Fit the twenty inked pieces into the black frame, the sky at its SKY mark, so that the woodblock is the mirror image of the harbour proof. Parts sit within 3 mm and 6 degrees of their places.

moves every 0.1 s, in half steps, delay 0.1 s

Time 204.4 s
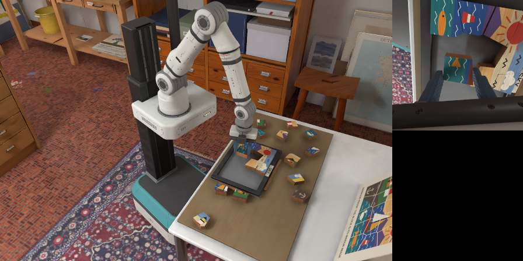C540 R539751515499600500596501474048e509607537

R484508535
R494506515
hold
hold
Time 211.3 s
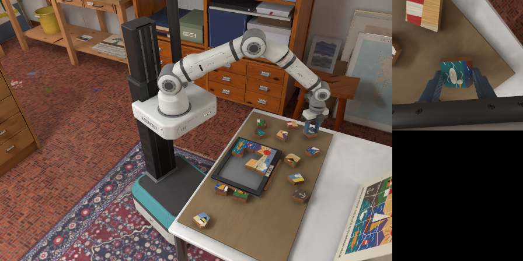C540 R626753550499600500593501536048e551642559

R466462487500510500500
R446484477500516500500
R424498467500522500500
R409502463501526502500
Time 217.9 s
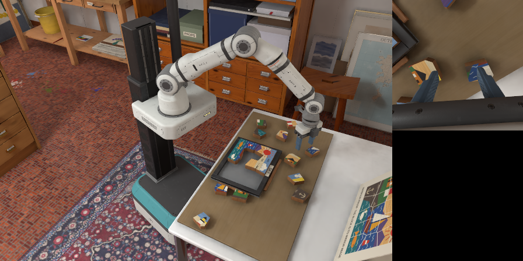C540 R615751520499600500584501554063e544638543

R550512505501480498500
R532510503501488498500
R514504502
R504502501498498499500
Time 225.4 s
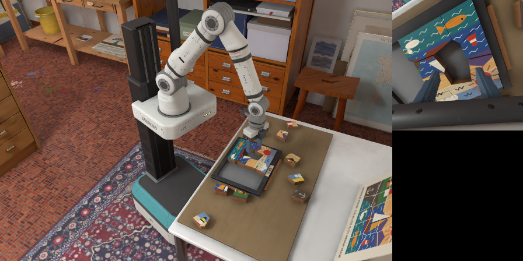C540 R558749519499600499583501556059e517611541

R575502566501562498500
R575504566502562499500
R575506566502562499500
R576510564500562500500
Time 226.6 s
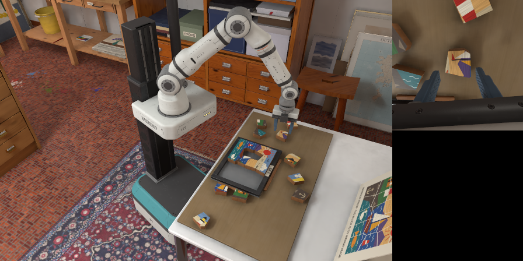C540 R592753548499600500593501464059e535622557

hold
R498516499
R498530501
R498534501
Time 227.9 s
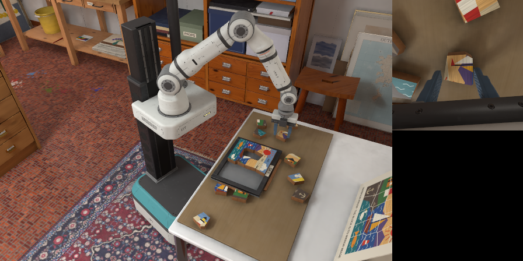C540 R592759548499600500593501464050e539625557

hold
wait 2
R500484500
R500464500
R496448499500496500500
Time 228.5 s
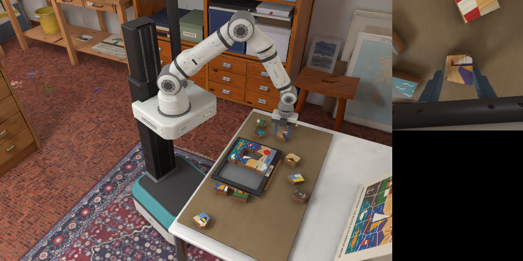C540 R592757548499600501593501464049e537623557

R495446495500488500500
R489464489500470500500
R481486480500450500500
R472498472499430502500
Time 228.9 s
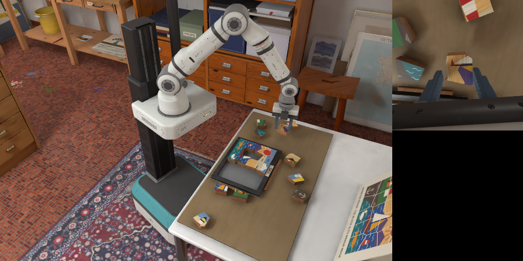C540 R590747547500600501598501479049e531618557

R468500466499416502500
R464502465500408500500
R464502463500406500500
R462502463500406500500
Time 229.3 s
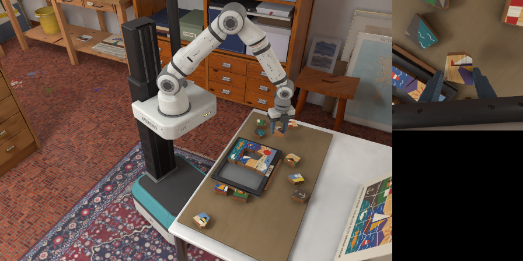C540 R582747539499600501588500548049e528615552

R462502463500404500500
R464502463500404500500
R464502463498404499500
R464502463498406499500
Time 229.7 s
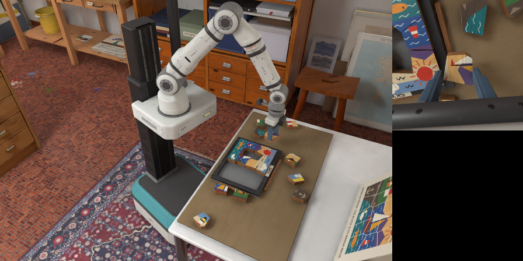C540 R575747531499600501536500593049e524613548

R462502463500406500500
R465504461500404500500
R464506463499404502500
R464508463498404501500
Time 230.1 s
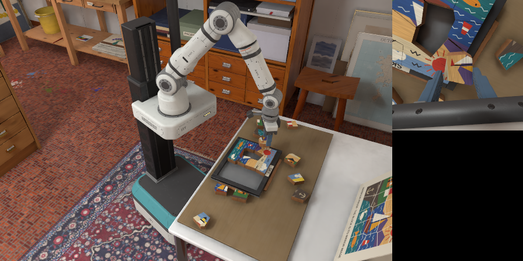C540 R568748524499600501476499597049e520612543

R464512463498406499500
R466514466500414500500
R472512472500426500500
R481510480500448500500
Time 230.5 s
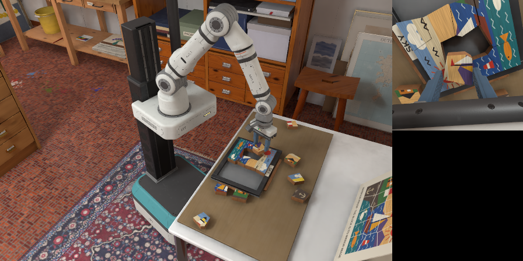C540 R561750516499600501422499562049e518612539

R487508488500468500500
R493504496500484500500
R498502499
hold
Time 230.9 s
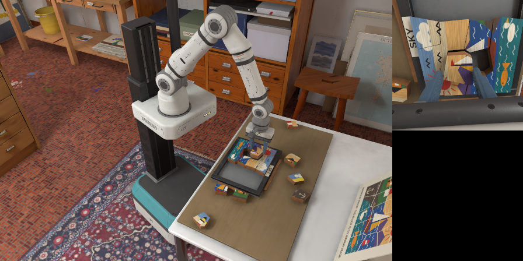C540 R558750514499600501410499544049e518612537

hold
R500504500
R500508500
R500516500
R500522500
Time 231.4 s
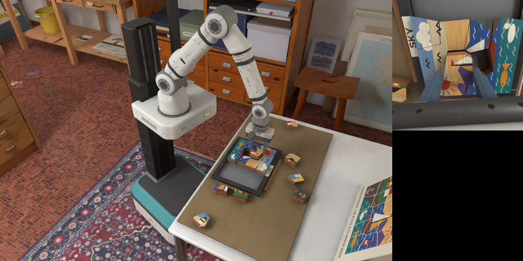C540 R558751514499600501411499545049e519613537

R500524500
R500522500
R500516500
R500510500
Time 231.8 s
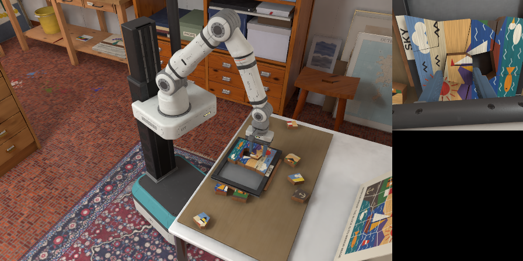C540 R558756514499600501411499545049e521616535

R500506500
hold
hold
R500502500500500500510
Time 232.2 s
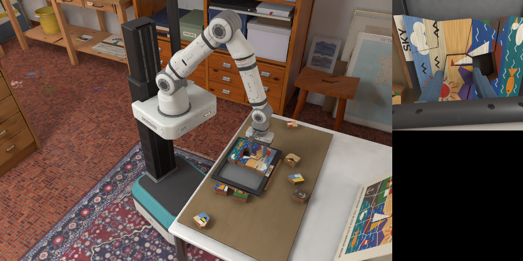C540 R558757514499600501411499545049e521616535

R500502500500500500508
hold
hold
hold
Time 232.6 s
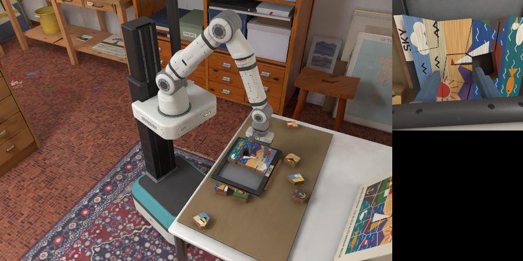C540 R558757514499600501411499545057e521616535

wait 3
R500490500
R498478499
R491468494500498500500
R484466483500498500507
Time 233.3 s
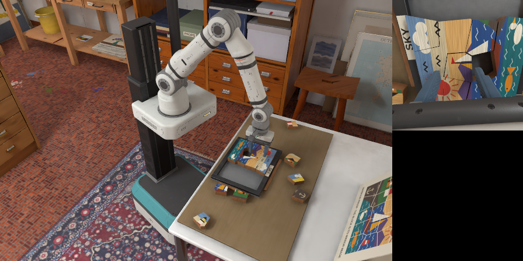C540 R558753514499600501410499545057e519613536

R470478465500496500500
R455492451500494500500
R443500437500492500500
R436500431500490500500
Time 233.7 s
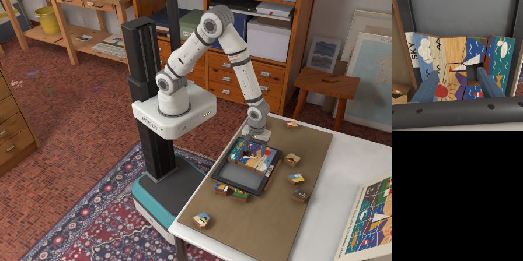C540 R551749506500600501409499541064e512611532

R433502428499490502500
R433504426499490502500
R433504426500490500500
R433506428498490499500
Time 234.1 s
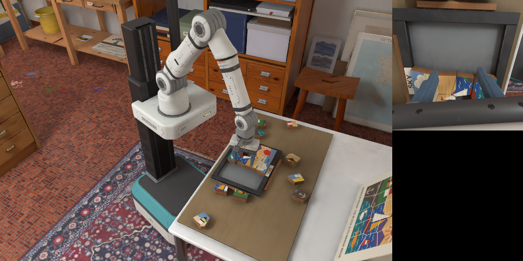C540 R537749490500600502406499534064e504611523

R433510428498490501500
R435514426499490502500
R440514432500492500500
R447512442498494499500
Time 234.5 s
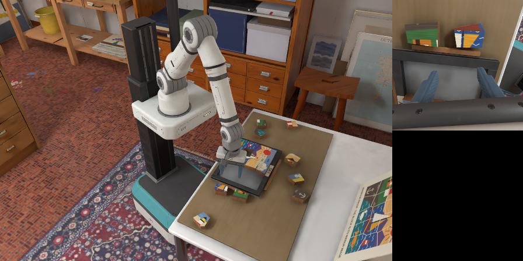C540 R522751473500600502404500527064e496614514

R463510461498496501500
R479510478499496502500
R491506489
hold
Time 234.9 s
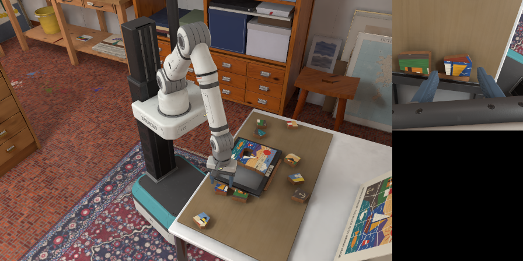C540 R516753467500600501403499524064e494615510

hold
hold
R500516500
R499530502
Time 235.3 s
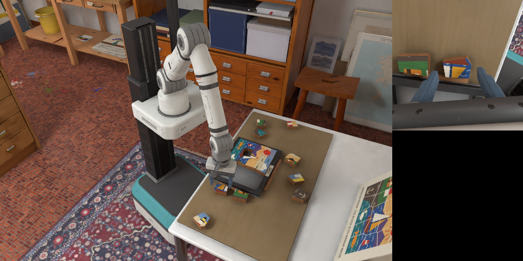C540 R516755467499600501403499524064e494616509

R500534500
R500528500
R500518500
R500508500
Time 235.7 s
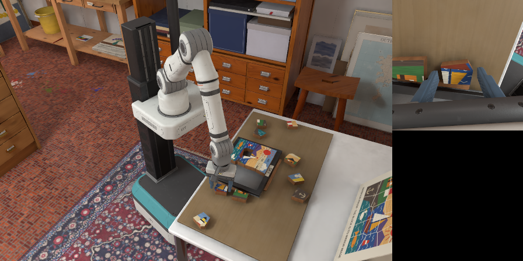C540 R516759467499600501403499524064e496619506

hold
R499502502500500500476
hold
R500502500
hold
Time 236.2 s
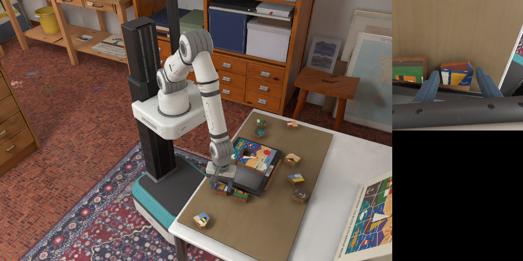C540 R516759467499600501403499524052e496620506

hold
hold
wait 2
R500484500
R499464502
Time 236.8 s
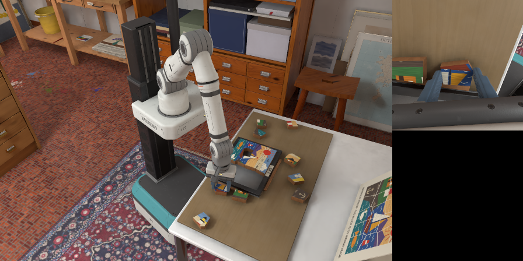C540 R516757467499600501403499524051e495619507

R503448505498504499500
R507446512500510500500
R517464528500524500500
R527486545500540500500
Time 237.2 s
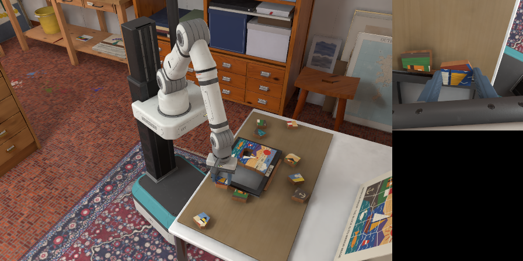C540 R518748470500600501406499533051e493612514

R539498562500558500500
R548502575502570499500
R552502583502574499500
R554504585500576500500
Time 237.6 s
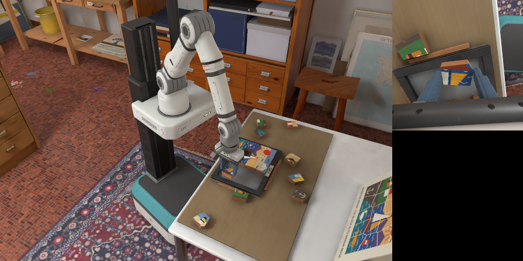C540 R527747485500600501431499572051e499609522

R554504585500578500500
R554506585502578499500
R552508585502578499500
R552512583502576499500
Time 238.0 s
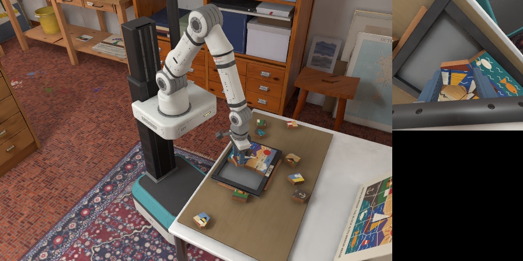C540 R538748503499600501481499598051e506608531

R547512577502570499500
R540512565502560501500
R529510545500544500500
R519508528501528498500
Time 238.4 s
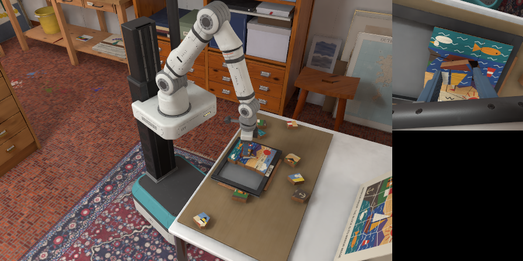C540 R547750517499600500524500597051e512608538

R507506512
R501504504
R500502500500500500500
hold
hold
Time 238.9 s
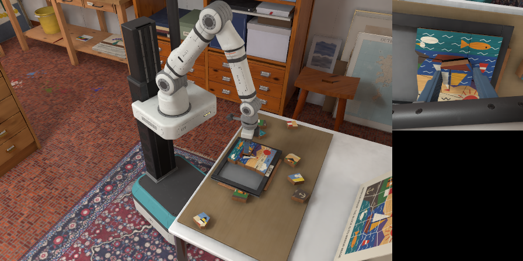C540 R548751518500600501530499595051e513609539

R500506500
R500510500
R500516500
R500520500
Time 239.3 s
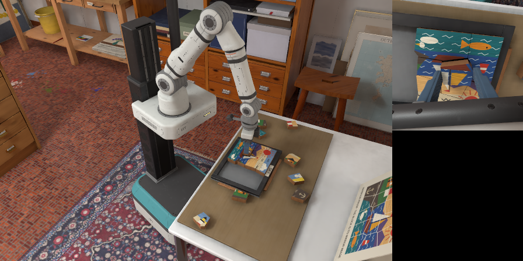C540 R548752518500600501530499596051e514610538

R500522500
R500520500
R500516500
R500510500
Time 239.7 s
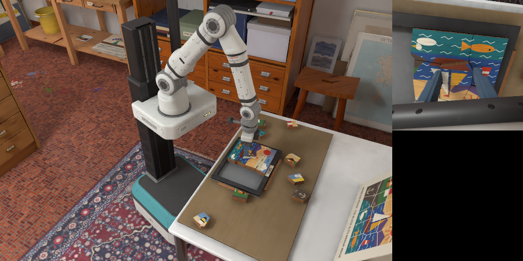C540 R548756518500600501530499596051e517612537

R500506500
hold
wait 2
R500502500500500500510
R500502500500500500508
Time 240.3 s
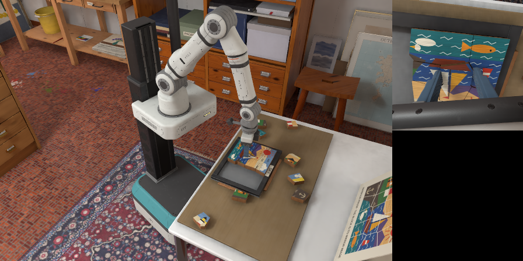C540 R548756518500600501530499596052e517612536

hold
hold
hold
hold
R500490500
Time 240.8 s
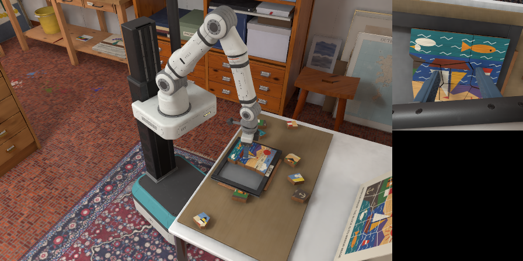C540 R548756518500600501530499596059e517612536

R500478500
R508468494500498500500
R519468484500494500495
R540478467500488500500
